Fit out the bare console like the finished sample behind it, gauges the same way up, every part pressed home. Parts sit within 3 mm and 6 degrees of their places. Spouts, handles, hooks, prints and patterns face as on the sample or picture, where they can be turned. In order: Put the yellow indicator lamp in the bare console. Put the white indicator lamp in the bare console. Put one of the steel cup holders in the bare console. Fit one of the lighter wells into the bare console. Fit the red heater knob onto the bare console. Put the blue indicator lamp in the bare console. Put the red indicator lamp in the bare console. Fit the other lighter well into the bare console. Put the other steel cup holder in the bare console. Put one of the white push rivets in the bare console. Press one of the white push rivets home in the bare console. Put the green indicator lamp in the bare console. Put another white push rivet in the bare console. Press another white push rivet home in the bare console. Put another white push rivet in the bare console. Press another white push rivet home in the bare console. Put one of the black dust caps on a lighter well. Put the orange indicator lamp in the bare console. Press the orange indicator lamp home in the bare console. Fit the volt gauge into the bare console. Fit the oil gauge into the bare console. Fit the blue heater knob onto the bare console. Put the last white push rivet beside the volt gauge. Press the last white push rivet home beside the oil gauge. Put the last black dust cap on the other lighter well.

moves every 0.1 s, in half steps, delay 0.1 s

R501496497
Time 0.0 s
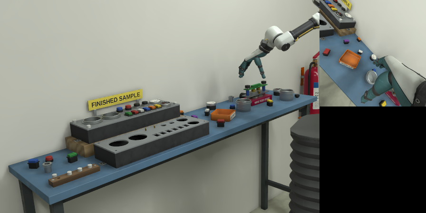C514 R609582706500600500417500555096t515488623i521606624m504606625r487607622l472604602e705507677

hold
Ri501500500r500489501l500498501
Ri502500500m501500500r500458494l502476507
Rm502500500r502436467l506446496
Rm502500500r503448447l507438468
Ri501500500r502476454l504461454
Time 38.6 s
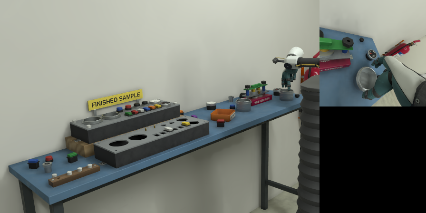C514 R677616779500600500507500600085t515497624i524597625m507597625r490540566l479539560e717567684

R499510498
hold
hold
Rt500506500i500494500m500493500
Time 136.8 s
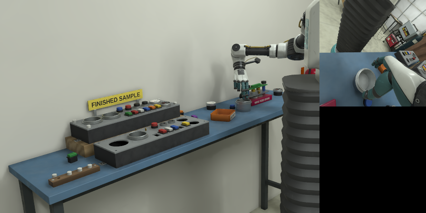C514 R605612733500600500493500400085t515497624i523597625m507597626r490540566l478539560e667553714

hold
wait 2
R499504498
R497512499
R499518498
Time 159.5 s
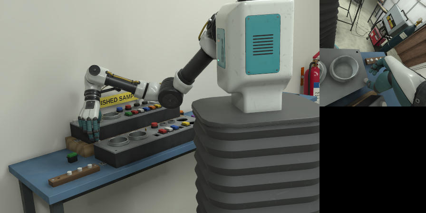C514 R432611584500600500493500400023t515528624i524566626m507565625r490541566l478539559e507575596

R503512493
R502516499
R503522501
R503526498500500500500
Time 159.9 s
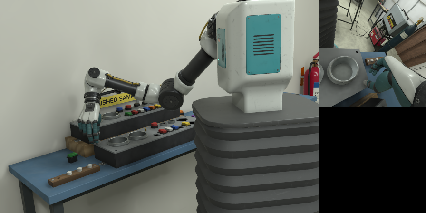C514 R432612584500600501493500400022t516529624i524566626m507565625r490541566l478539559e506575595

R503530498
R502532496
hold
hold
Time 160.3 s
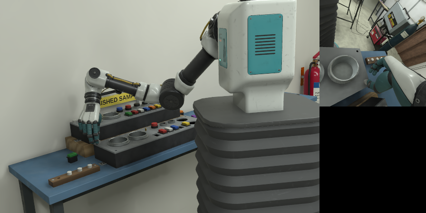C514 R431613584499600502492502400021t516529623i524566626m507565625r490541566l478539559e506575594

R504514495
R504496495t498498502
R497468495494504499500
R488444496496510500500t499491501i500506500m500507500
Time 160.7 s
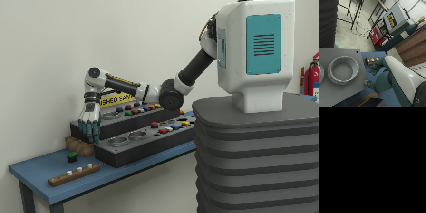C514 R431610584500600501491501400023t514528625i524566626m507565625r490541566l478539559e506575595

R476446496498522501500t500491500i500509500m500509501
R465468497500532500500t501493499m500508500
R457486497500536500500i500504500
R453496497500538500500
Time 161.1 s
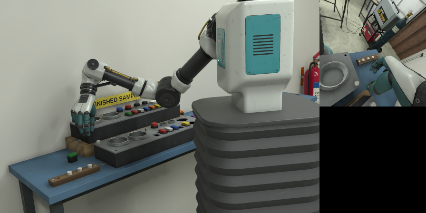C514 R423603583500600500470500405039t515520625i524574626m507574625r490541566l478539559e503573595

R455502496501538502500
R456506498501538502500
R457518499501536502500
R457530497501536502500
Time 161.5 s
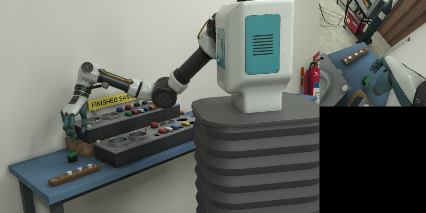C514 R413606583500600500444500417040t515519624i524574626m507574625r490541566l478539559e500572590

R469546496501528502500
R479556497501518502500
R492546498500510500500
R499526498
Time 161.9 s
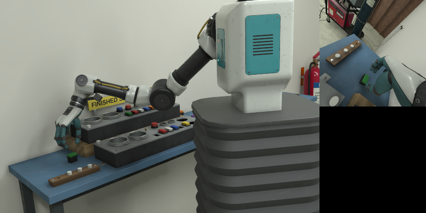C514 R407617583501600500432500427040t515519624i524574626m507574625r490541566l478539559e499573585

R502512499
R503500498501500502500
hold
hold
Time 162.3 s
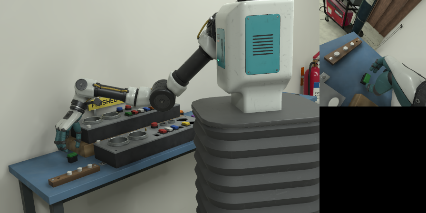C514 R407619583500600500432500427040t515519624i524574626m507574625r490541566l478539559e499574585

R501504497
R501512497
R503518498
R503522498
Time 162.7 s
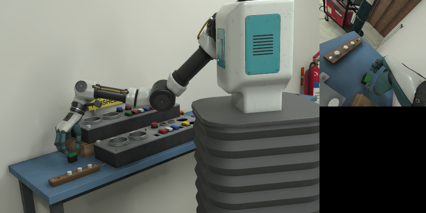C514 R407622583500600500432500427040t515519624i524574626m507574625r490541566l478539559e499574584

R503518498
R503510498
hold
hold
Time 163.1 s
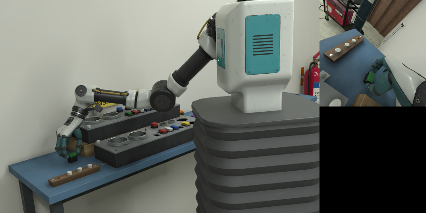C514 R407625583500600500432500427040t515519624i524574626m507574625r490541566l478539559e499574584

R502496499t500507500i500493500m500494500
R502498499t500503500i500498500m500499500
Rt500510498i499495499m500496499r500500498l501500499
Rt500504500i500494500m500495500r500499500l501500500
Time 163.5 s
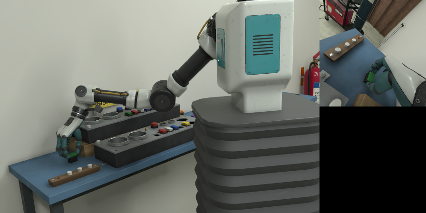C514 R407625583500600500432500427032t515524624i524571626m507571625r490541566l479539559e499574584

Ri500494500m500496500
Rt500501500i500499500m499500500l500500501
Rt501512497i499497498m499498498r500501498l500500499
Rt502520494i499494497m499494497r500500497l500500497
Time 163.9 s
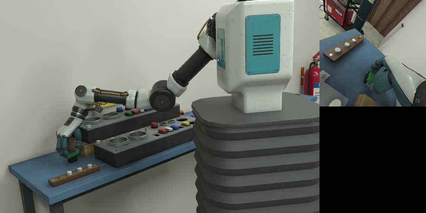C514 R407625583500600500432500427029t515525624i524569626m506570625r490540566l479539559e499574584

Rt502520494i499491497m500492497
Rt502519494i499489497m500490497r500500497
Rr500500497l501501498
Rl501501498
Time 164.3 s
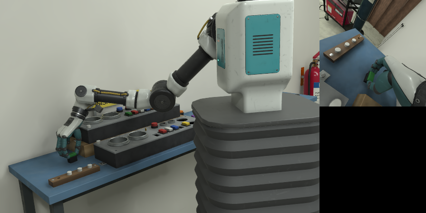C514 R407625583500600500432500427027t515527624i524569625m506570625r490540562l479539556e499574584

Rr500500497l501501498
R503494498l500500498
R503482498
R503462501r500501497l500500498
R504434502500502500500
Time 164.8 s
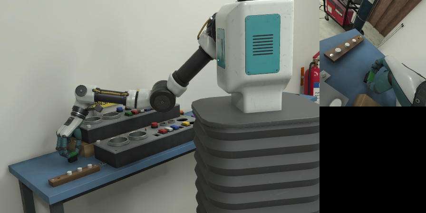C514 R407623583500600500432500427027t515527624i524569625m506570625r490540559l479540553e499574584

R508410502500506500500
R514398507500514500500r500501499l500501499
R521402515500522500500
R526418519500528500500
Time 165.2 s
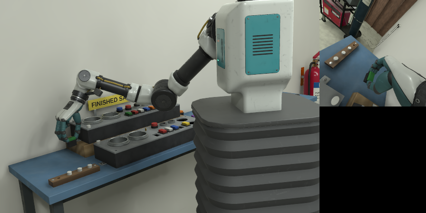C514 R409604585500600500426500432027t515527624i524569625m506570625r490541557l478541552e502574590

R530434524500532500500r500501499l500501499
R531454525499534498500
R532470524499536498500
R534482523500536500500
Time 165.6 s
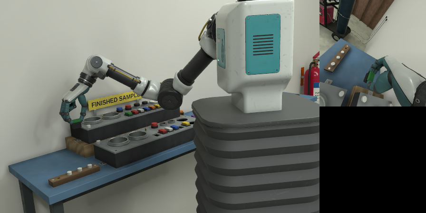C514 R415592590500600500412500453027t515527624i524569625m506570625r490542556l478542551e509576597

R535488525500536500500
R533492526500536500500
R532496524500538500500
R532496524500538500500
